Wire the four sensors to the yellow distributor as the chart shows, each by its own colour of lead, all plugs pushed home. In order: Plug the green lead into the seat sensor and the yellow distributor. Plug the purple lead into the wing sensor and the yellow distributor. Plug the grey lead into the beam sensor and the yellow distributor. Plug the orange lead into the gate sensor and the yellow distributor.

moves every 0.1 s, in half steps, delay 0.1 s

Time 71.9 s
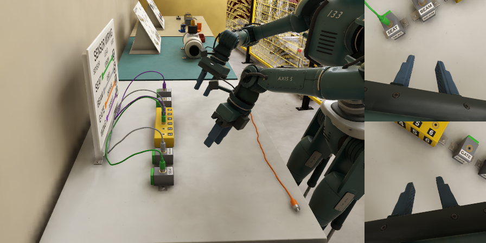C527 R524620548459591492430474566040e577581619 L526618447456590503562527574040e595550388

R576506568541466477500 L584506457462536472500
R576506570541466477500 L584506455462536472500
R576504570540466476500e514470526 L583506454461536471500e512488492
R572504568540468476500 L579504457462536472500e511488496
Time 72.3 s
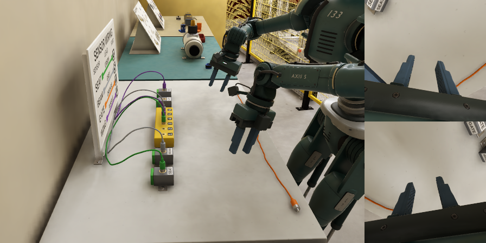C527 R540621562474596511412472537040e581575626 L544619438474596487584529546040e600548386

R568504567539468478500 L576502460463534474500e511496494
R565504561536470479500 L571504460467530476500e511500496
R558502555533474480500e507472514 L565504464469528477500e506498501
R552502550530476483500e501462512 L557504467472526480500
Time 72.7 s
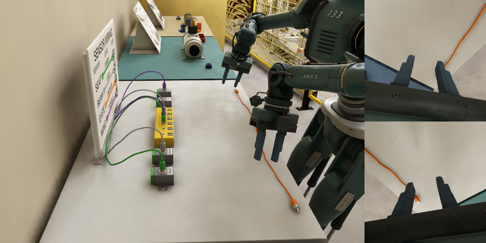C527 R555622575484594531402480509040e584571630 L560620429486594468596521518040e603547385

R547504546527478484500e499462511 L552504469473524481500
R542508542525480485500e499472506 L547508473477520483500
R536510536521482488500e499480502 L541512477480518486500
R529514529519484491500e494484499 L533514482482516487500
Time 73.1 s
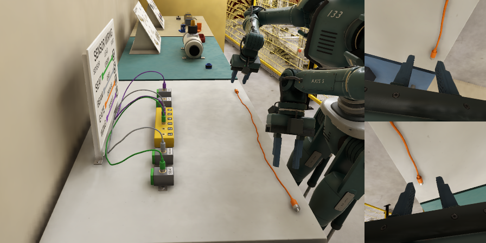C527 R564622585488588546401491490040e584563633 L571621423490588453600510498040e604547384

R523518522517488492500e489490495 L524518487484514488500
R514520513513490491500e485496489 L512520492487512490500
R506520507510492493500e484496488 L504518495492510494500
R501512503506496496500 L501512498495504496500
